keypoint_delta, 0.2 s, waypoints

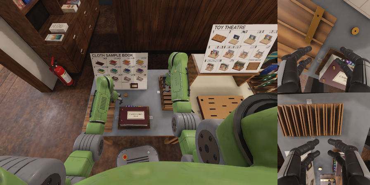R 194 671 423, 0 100 0, 1 0 -100, 22, tips 19 -19 146, 18 19 146, -18 19 146, -18 -19 146. L -180 764 349, 0 100 -1, 89 0 45, 75, tips 18 51 146, 18 -40 147, -18 -43 147, -18 42 147. Base. Head -10 60. Camera 1649, 0 87 50, 100 0 0

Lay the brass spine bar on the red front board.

R500500500500500496500500505t500501500i500500500m500500500r500500500 L464523525488499474508499530t500491500i500512500m500512500r500488500 B500500500
